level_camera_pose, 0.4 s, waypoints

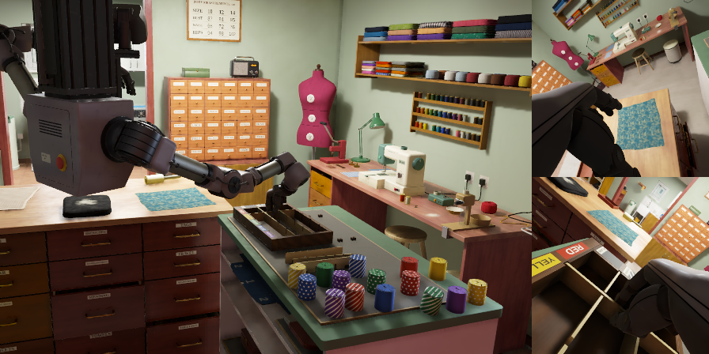R 45 598 1822, -9 99 8, -51 -11 85, 0, tips 15 41 124, 21 55 125, 5 53 125, -12 43 56, -28 40 51. L -573 167 1993, 0 100 0, -64 0 -77, 96, tips 15 12 123, 26 -105 124, 5 -106 125, -16 -106 122, -40 -102 103. Base. Camera 1545, 1 24 97, 100 -3 0
R511649706491599508449489585000t500500500i500500500m500500500r500500500l500500500 L357542748500600500436500423096t500500500i500500500m500500500r500500500l500500500 B500500500

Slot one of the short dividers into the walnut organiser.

R511650705491599508449489585002t500498500i500503500m500503500
